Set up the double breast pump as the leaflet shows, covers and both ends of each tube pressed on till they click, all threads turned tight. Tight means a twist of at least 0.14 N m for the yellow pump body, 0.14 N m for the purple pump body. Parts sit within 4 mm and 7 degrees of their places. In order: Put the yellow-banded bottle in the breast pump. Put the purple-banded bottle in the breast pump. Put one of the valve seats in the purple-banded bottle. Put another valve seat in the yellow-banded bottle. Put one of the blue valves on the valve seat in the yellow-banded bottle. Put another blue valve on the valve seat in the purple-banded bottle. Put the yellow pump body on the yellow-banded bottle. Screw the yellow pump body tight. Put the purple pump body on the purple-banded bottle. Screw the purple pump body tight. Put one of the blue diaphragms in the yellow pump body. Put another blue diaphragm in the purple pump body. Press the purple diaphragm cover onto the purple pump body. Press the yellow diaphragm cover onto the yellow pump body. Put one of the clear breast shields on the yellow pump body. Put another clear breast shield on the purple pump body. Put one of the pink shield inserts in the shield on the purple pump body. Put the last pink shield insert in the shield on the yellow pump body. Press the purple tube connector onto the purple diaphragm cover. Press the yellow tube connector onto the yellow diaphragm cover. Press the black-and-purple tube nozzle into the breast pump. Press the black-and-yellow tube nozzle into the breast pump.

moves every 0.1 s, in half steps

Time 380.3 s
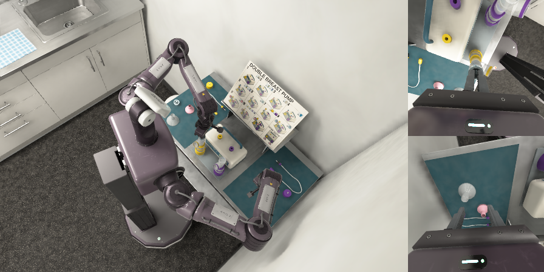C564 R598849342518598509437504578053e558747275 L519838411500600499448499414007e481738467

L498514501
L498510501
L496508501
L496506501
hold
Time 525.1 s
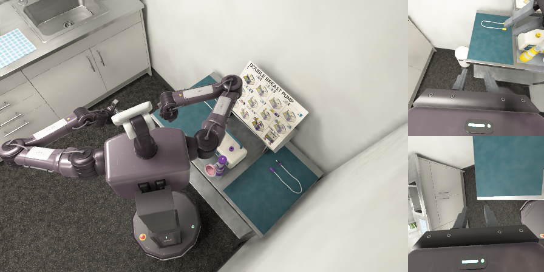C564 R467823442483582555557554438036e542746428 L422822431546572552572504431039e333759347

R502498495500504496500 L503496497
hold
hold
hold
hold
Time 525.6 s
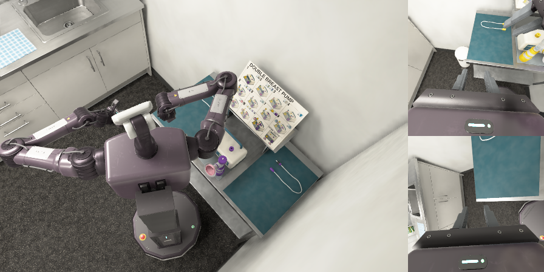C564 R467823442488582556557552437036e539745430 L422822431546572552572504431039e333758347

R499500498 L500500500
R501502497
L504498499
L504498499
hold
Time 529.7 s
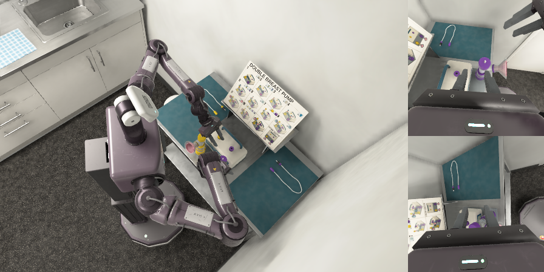C564 R550823349556582511435552444036e537745276 L541822394551572453429504429039e459758484

B501508452
B501507457
B501507462
B501506468
B501505474
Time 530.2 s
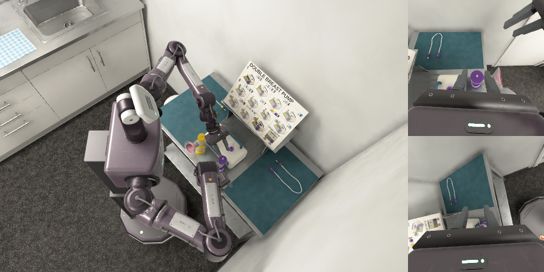C564 R548823335557582502427552455036e523745265 L546822380543572445419504442039e479758483

B501503479
B500502485
B500501491
B501501496
B504498491
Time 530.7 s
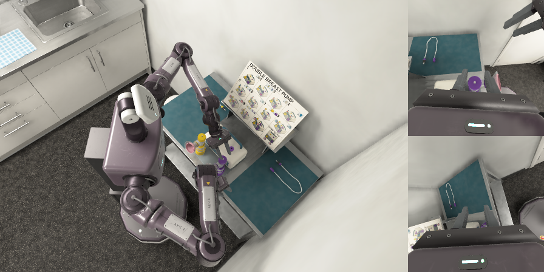C564 R547823330557582499425552459036e519745262 L547822376540572443416504446039e486758482

B509495479
B516491464
B522488451
B526485441
B529483434
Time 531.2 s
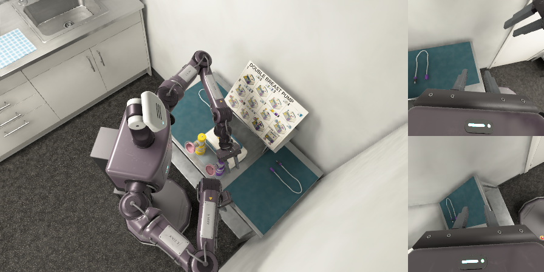C564 R551823308556582490420552470036e512745245 L559822354531572438409504459039e514758467

B531482430
B531482429
B529482431
B527483436
B524486444
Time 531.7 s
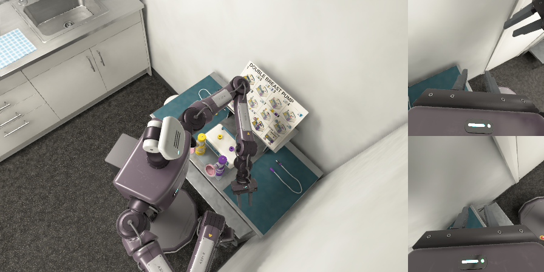C564 R550823269552582476415552493036e496745218 L569822311513572432401504485039e555758433

B519489455
B514492467
B508496481
L497498508500500500500
L498498507
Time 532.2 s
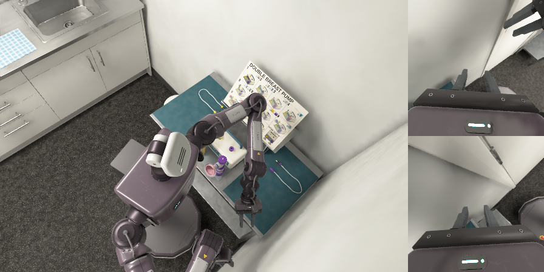C564 R546823252549582471414552502036e487745209 L569822292506572431400504496039e569758415

hold
hold
hold
hold
hold
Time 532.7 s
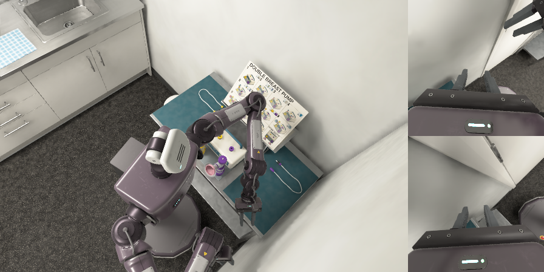C564 R546823254549582470414552502036e487745209 L569822293506572431400503495039e570758415

hold
hold
hold
R498502501 L498502501
R497514499e497516499 L497514499e503516497
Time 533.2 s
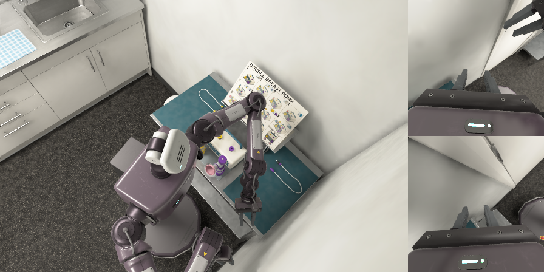C564 R546823254549582470414552502036e487745209 L569822293506572431400504495039e569758415

R497530499e497534499 L497530499e503534497
R497542499e497546499 L497542499e501546497
R498546501e499546498 L497546499e501544497
R496542501e500540500 L496542501e503536497
R496534501e497536499 L496534501e503536497
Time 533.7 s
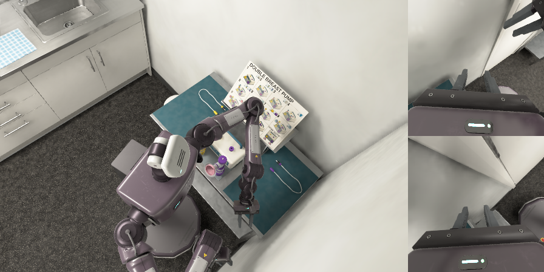C564 R546835254549582470414552502036e487756209 L569833293506572431400503495039e569768415

R496522501e497530499 L498522501e501534497
hold
hold
L496498500
hold
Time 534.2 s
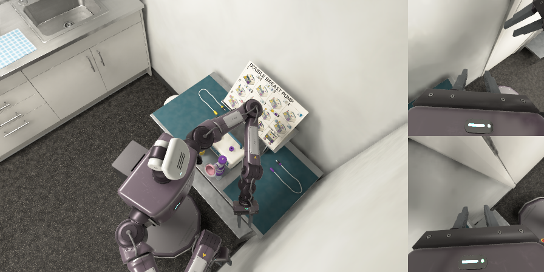C564 R546837254549582470414552502036e487760209 L569836293506572431400504495039e569772415

hold
L516498524507496506500
L533500552514492509500
L547512572520488512500
L553526582521486515500
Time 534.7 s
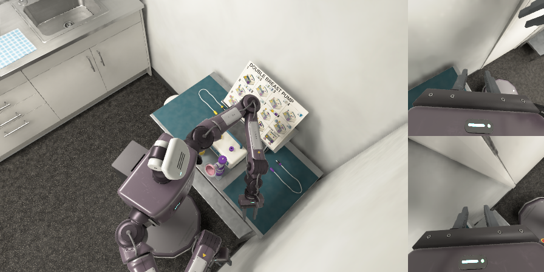C564 R546837254549582470414552502036e487760209 L578838305504580440401497488039e566769420

L557534585523486515500
L557538585523486515500
L554540584523484515500
L554540584525484514500
L554538584526484511500
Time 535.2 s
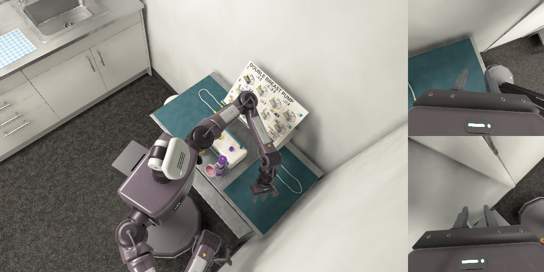C564 R546837254549582470414552502036e487760209 L594849329499591459405487472039e563768423

L553538582525484510500
L554540584525484510500
L554538584525482510500
L553538582524482508500
L554538584526484505500e522504474
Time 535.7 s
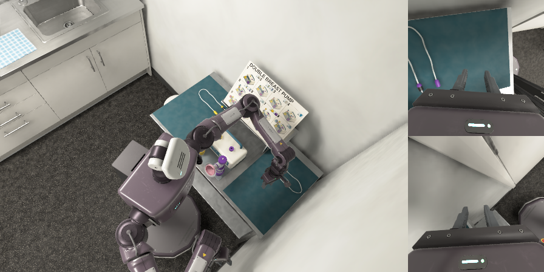C564 R546837254549582470414552502036e487760209 L608859351495598478412486455039e566770420

L554538584526482505500
L555536581526482505500
L552540583526482505500
L551542581525482503500
L542542569522484502500
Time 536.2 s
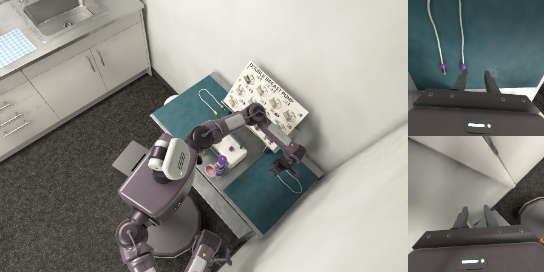C564 R546837254549582470414552502036e487760209 L625872376491600503422495437039e573773411

L533538556520488501500
L518522534513492499500
L504508511
L497502503
L496500501502500499500
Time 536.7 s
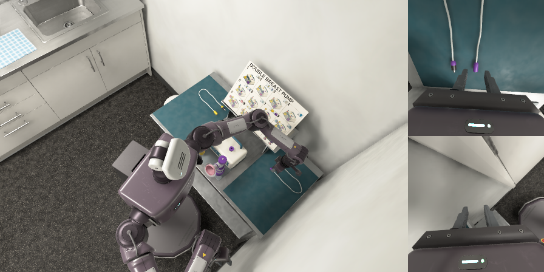C564 R546837254549582470414552502036e487760209 L628877383490599510426499433039e575776405

hold
hold
hold
hold
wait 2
L495496498
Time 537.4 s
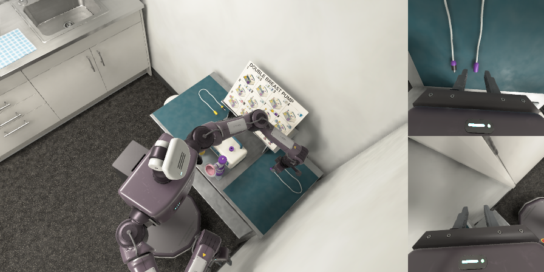C564 R546837254549582470414552502036e487760209 L629877383490599510426500433039e576776404

L493496498
hold
hold
hold
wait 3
L496514501499500498500
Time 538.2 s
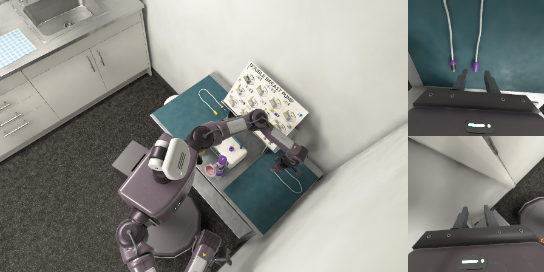C564 R546837254549582470414552502036e487760209 L628877382490599510426500433039e575776405

L494532502
L495538504499500498500
L495534504
L496526501
L496520500
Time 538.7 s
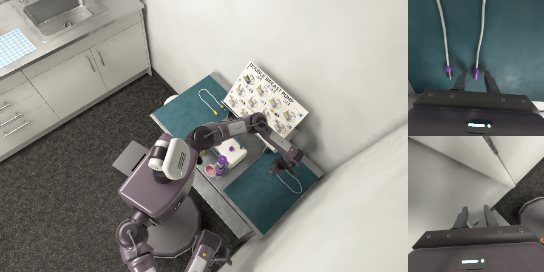C564 R546837254549582470414552502036e487760209 L628887383491599510426500433039e576780403

hold
L496500501
L496498501
hold
L496498500500500500468
L497496499
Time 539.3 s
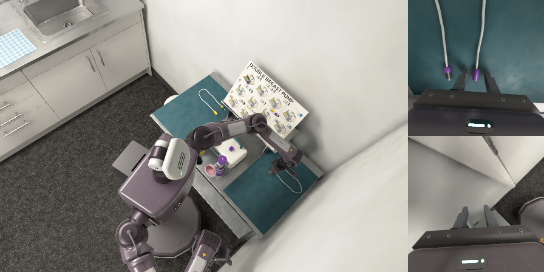C564 R546837254549582470414552502036e487760209 L627888384491599510426500433039e576780403

hold
hold
hold
hold
L496494500
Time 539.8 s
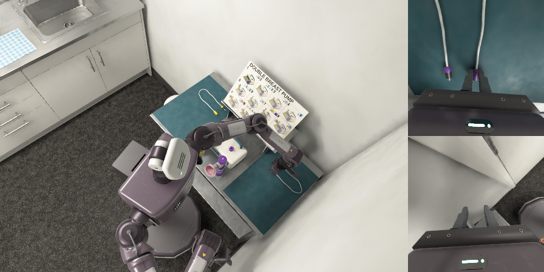C564 R546837254549582470414552502036e487760209 L628888383491599510426500433013e576780402

L496470495499500496500
L494444485496500495500
L480434460490500491500
L467438438485498484500
L460444425483498483500
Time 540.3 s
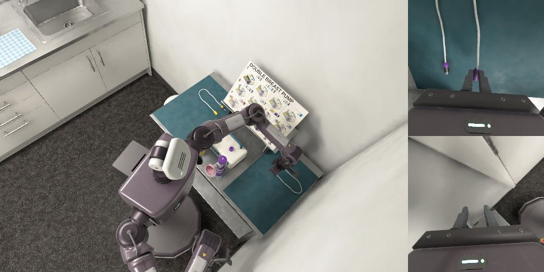C564 R546837254549582470414552502036e487760209 L624875375499600503426501433013e571774413

L455448419481500484500
L455452417482500481500
L454454419482500481500
L454452421481500484500
L458450424482498486500
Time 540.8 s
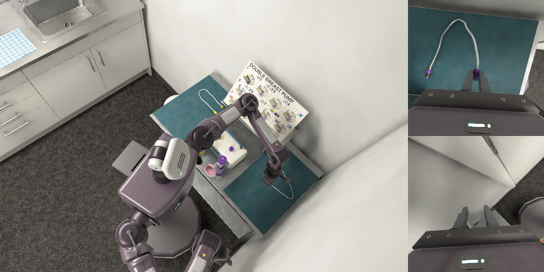C564 R546837254549582470414552502036e487760209 L613862353516598486427502432013e564770423

L466450440486498486500
L475454458489500487500
L485472478
L493490494497500499500
hold
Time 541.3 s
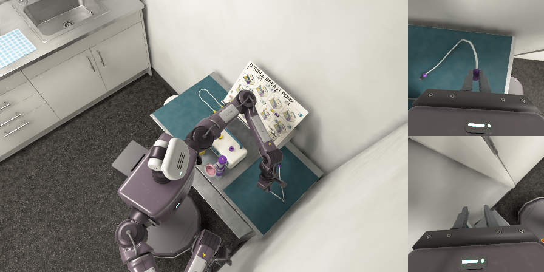C564 R546837254549582470414552502036e487760209 L607853343524594478428503431013e562768425

hold
hold
hold
L497498497
L498498494 B499500501
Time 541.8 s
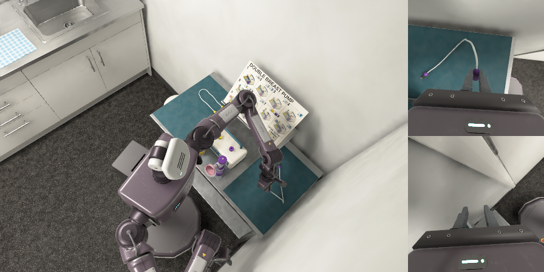C564 R546837254549582470414552502036e487760209 L607853343524594478428502431013e562768425

L500498489500502500500e513496489 B498501503
L501498485 B498501505
L503498480499504498500 B497502507
L503500475 B496502509
L504498471500504500500 B495503511
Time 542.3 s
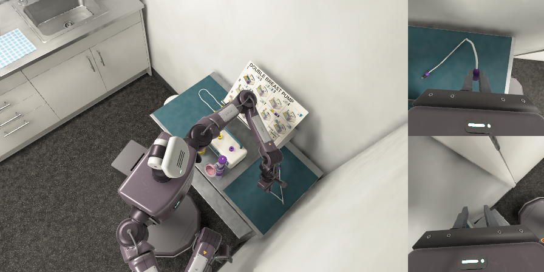C564 R547838257549582471414552500036e489760211 L608853343525594477427502431013e562768425

L503496464500506500500 B495503512
L506498459500506500500 B494503513
L506498455500506500500 B493503514
L507498452499506498500 B492504516
L506496450499508498500 B492504518
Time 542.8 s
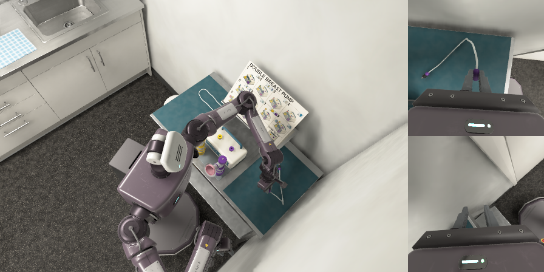C564 R549838265551582474414552496036e493760216 L608853342524594477427502432013e562771425

L509496445500508500500 B492504519
L509498441500508500500 B491505519
L510498438500508500500 B490505520
L510498438499508498500 B490505522
L509496434499508498500 B490505522
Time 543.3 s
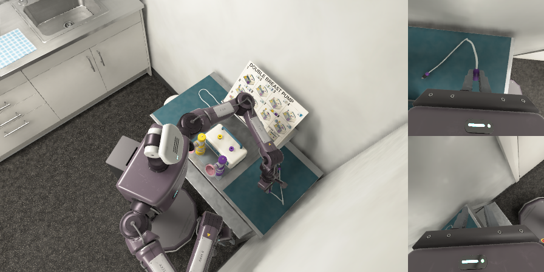C564 R551838276553582478415552489036e499760223 L608853342524594477427502432013e561773425

L510498432500510500500 B490505523
L510498432500510500500 B489505523
L512498431499510498500 B489506523
L512496431499510498500 B489506523
L510496432500510500500 B489505524
